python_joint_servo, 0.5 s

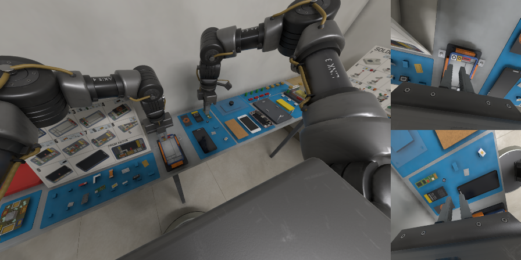R joints 114 32 -119 98 -71 18 75, 546 -275 133, 0 0 -100, -98 18 0, 17. L joints 102 -9 -111 77 -70 16 -2, 523 -38 70, 0 0 -100, 4 -100 0, 16. Torso joints 633. Base. Camera 121 -31 563, 59 -26 -77, -40 -92 0
right.servo_j([1.988, 0.560, -2.084, 1.718, -1.245, 0.308, 1.300])
right.gripper.move(0.017)
left.servo_j([1.773, -0.152, -1.939, 1.338, -1.228, 0.286, -0.028])
left.gripper.move(0.016)
torso.move(0.633)
base.move(0.000, 0.000, 0.000)

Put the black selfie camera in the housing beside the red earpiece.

right.servo_j([1.764, 0.567, -2.100, 1.507, -1.157, 0.186, 1.665])
left.servo_j([1.875, 0.173, -1.909, 1.891, -1.214, 0.199, 0.244])
torso.move(0.634)
